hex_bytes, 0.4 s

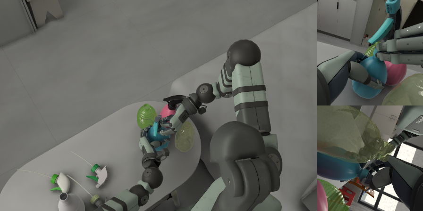R 12 1058 590, -84 53 11, -18 -8 -98, 24, tips 15 19 104, 19 57 105, 5 56 106, -9 36 46. L 5 1124 594, 53 37 76, 82 0 -57, 70, tips 12 5 105, 18 -75 106, 4 -80 106, -10 -84 102. Camera 1624, 1 84 54, 100 -1 0

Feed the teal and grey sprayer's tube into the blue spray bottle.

81180580A800800800E1B7F07F980480781980C80080080080080080080C7FE7F6800800800502800800800800800800800800800800800800
